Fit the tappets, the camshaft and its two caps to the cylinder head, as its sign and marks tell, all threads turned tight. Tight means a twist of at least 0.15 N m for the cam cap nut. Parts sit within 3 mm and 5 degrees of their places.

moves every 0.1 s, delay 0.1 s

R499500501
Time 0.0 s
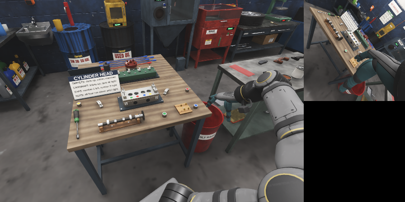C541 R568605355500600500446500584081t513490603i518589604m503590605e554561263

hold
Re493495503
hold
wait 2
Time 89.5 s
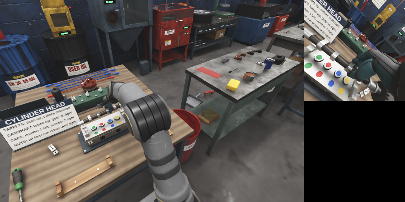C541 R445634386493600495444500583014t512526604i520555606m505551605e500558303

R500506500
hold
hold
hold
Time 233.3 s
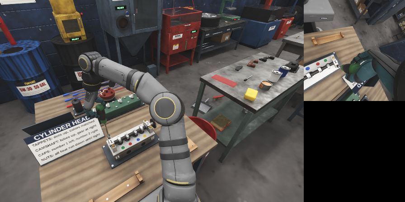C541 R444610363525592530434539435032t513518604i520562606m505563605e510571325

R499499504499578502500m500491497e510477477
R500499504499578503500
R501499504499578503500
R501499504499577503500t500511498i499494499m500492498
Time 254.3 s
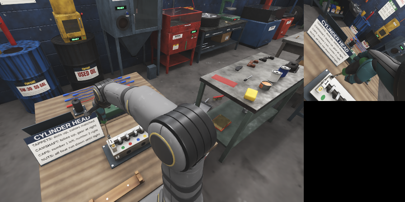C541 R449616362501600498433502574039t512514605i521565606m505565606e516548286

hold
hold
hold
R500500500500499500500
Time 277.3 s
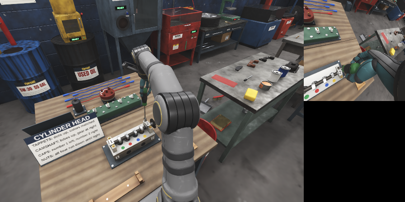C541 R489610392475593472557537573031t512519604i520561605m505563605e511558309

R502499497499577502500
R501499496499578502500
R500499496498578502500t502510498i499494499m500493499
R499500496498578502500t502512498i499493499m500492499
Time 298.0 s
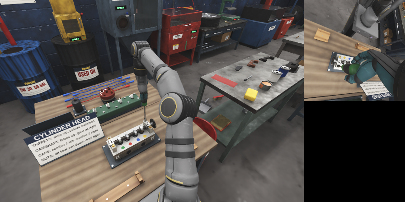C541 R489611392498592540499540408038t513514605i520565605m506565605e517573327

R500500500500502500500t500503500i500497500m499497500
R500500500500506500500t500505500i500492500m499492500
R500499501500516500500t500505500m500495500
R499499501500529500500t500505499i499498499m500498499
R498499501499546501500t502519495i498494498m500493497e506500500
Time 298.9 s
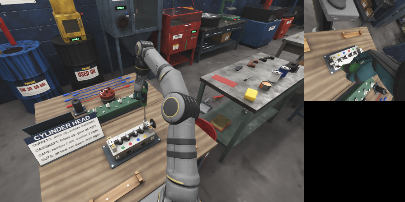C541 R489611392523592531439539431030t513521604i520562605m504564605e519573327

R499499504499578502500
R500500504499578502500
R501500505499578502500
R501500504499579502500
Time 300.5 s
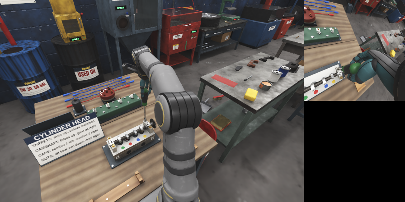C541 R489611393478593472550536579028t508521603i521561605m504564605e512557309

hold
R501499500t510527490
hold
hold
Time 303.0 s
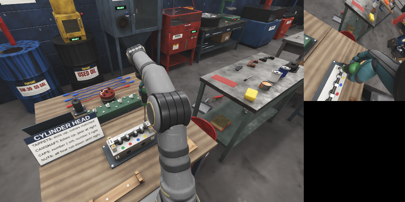C541 R489611393463593494589538524028t509521603i522560605m506564605e508559312

R500499500499486500500t505508499i498495499m500495499
R499499501500472498500t500499500i500501500m500501500
R499499501502460494500t500499500i500501500
R498500501506446490500t499498500i500501500m500502500
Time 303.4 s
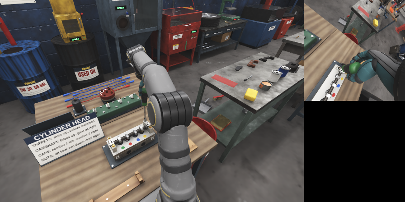C541 R489611393466593488584536540031t510520604i523562605m506564605e508559311

R497501500511435486500t500498500i500502500m500503500
R496504499516427486500t500497500i500503500m500504500
R497507498519424489500t500495500i499502500m500502500
R498509498519427493500t502496500m500499500
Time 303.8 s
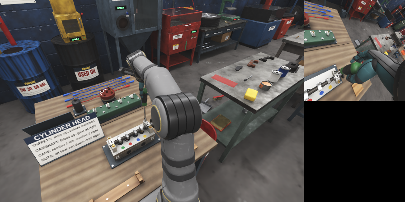C541 R489612393489598483543520588037t509517604i523565605m506568605e510555304

R499511498517431497500i498500500m500497500
R501511499514436499500t502499501e519497489
R502512501510439501500t502499501
R502511502506447501500i499500500
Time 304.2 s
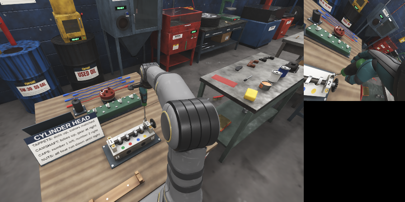C541 R494614391501600496471504596039t511514604i521565605m506565605e521550294

R501509502503458502500t501500500
R500505502502471501500
R500503501501484501500
hold
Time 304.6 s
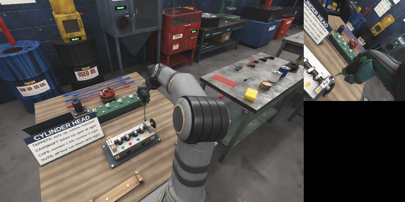C541 R489618392501600500434500575039t512513605i520565605m506565605e521553299

hold
hold
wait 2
Rt500506500i500494500m500494500
Rt500511500i500489500m500489500
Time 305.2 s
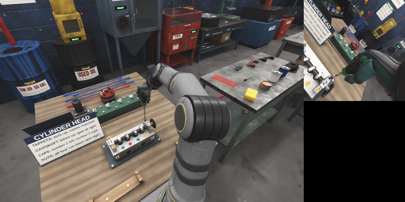C541 R494617391500600500431500572039t512513604i520565605m506565605e528552300

Rt500512500i500488500m500488500
Rt500502500i500499500m500499500
Rt501509497i499496498m499498498
Rt502521492i498491496m499493495
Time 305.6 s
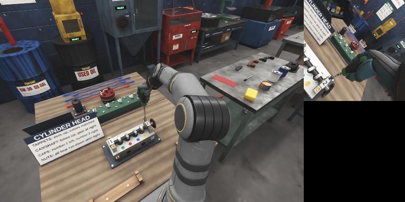C541 R494617391500600500431500572025t512520605i521558606m506557606e528552300

Rt503527489i498486495m499489494
Rt503525491m500490496
Rt503526490i498484496m500488496
hold
hold
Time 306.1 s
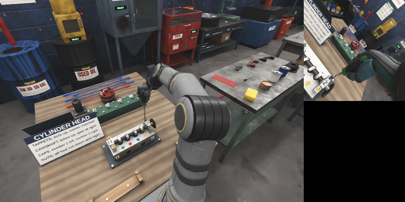C541 R494617391500600500431500572022t512522604i520558605m505556604e528552300

Ri498484495
R500495500
R500487499
R499478498499497499500
R497472496499493497500
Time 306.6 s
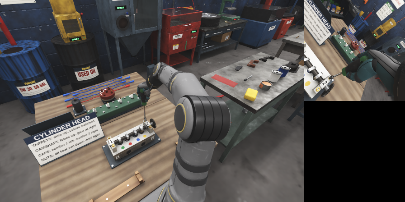C541 R489617392500600500431500573022t512522604i521558605m505556605e522553300

R494474495499487494500
R491481493499482492500
R489489491498478490500
R488495489498476490500
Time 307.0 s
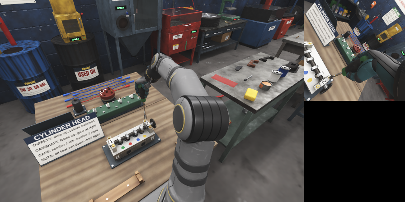C541 R493608390506600500422505562022t512522604i521558605m505556605e527552299

R488499487498475489500
R488502485498475489500
R489503483499475489500
R489504480500474489500
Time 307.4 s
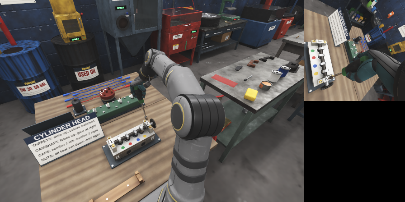C541 R484609386518598501410516540022t512522604i521558605m505556605e521554303

R490504477501474490500
R491505475502475490500
R492505474503475490500
R493506473504475490500
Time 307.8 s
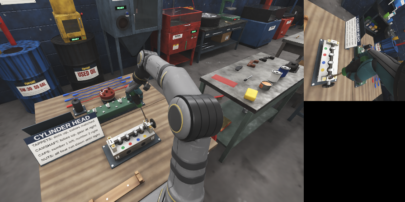C541 R481610380527596508405526515022t512522604i521558605m505556605e519554302

R495506475503476490500
R496507478503479491500
R498508483502484493500
R499509487501489495500
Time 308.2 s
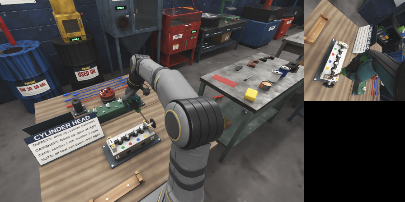C541 R485611372534592520407536492022t512522604i521558605m505556605e523550296

R500509491
hold
R501503498
hold
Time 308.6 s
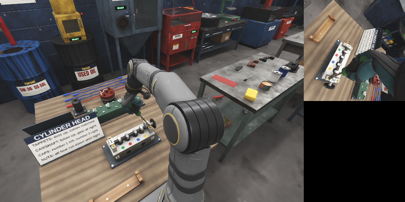C541 R485614369535591523409539485022t512522604i521558605m505556605e522550294

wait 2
R502503502500500501500
R504507503501500502500
R505510504t504527490
R504510504
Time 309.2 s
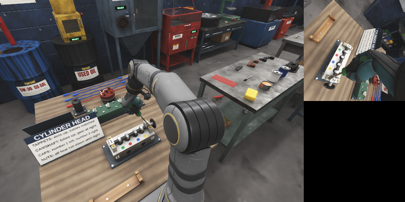C541 R486614369534591523409538486022t512522604i521558605m505556605e522550294

R503508503
R502507502
R502505502
R503503503
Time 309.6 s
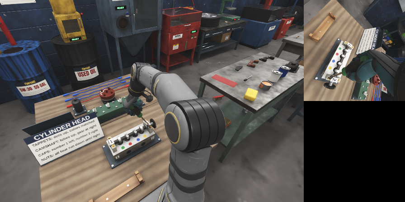C541 R481619371533591523408537486022t512522604i521558605m505556605e517551295

R507500505499500502500
R510498507498502504500
R514496509498506507500
R516496510498510510500
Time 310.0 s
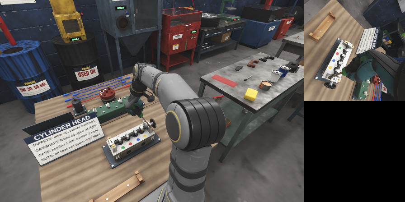C541 R488618371532592523408536486022t512522604i521558605m505556605e524550295

R518496511498514512500
R518497511498518513500
R515498510500524512500
R510500507503530510500
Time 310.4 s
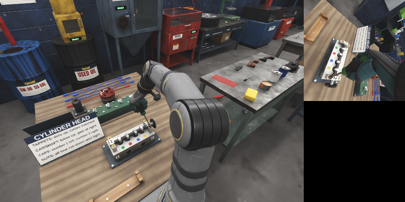C541 R492616373523596517403524497022t512522604i521558605m505556605e526550295

R507501505505535508500
R505502503506538507500
R505502503506539506500
R505502503506539506500
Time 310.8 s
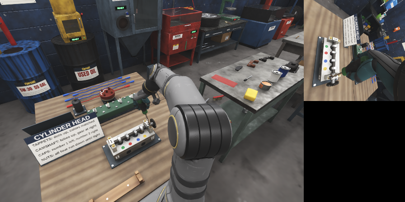C541 R494615375518597514405514530022t512522604i521558605m505556605e523548289

R505502503506539506500
R504502502506539506500
R504502502505539506500e480500477
R504502502505539506500
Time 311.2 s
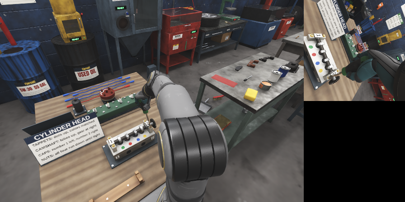C541 R496615376517598513425505566022t512522604i521558605m505556605e518547280

R504502502505539506500t504527489i497483494m500490496
R504502503505538506500
R506501504502533507500
R509498507500528508500
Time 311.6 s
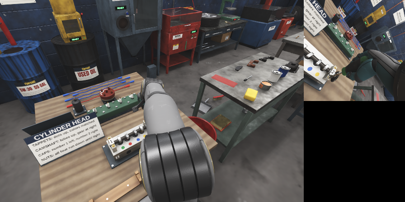C541 R497616376516598511457497590022t513522604i521558605m506556605e511548274

R512498508497523509500
R514498509496520510500
R514498509495510510500
R512498509494499508500
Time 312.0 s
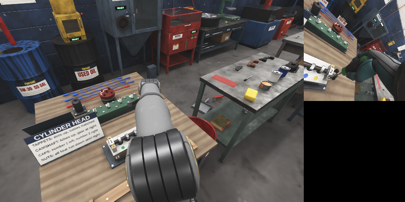C541 R499615378509599506484496599022t513522604i521558605m506556605e508548274

R509499507495485506500
R505499505497474503500
R503500502499466501500
R501501501500464501500
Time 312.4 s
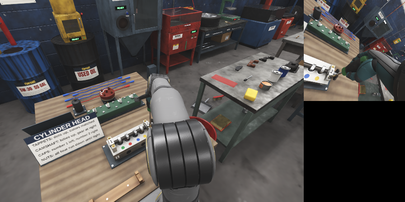C541 R502615379502600501476499597022t513522604i520558605m506556605e515547279

R500502501500467500500
R500504501500473500500
R500504501500482500500
hold
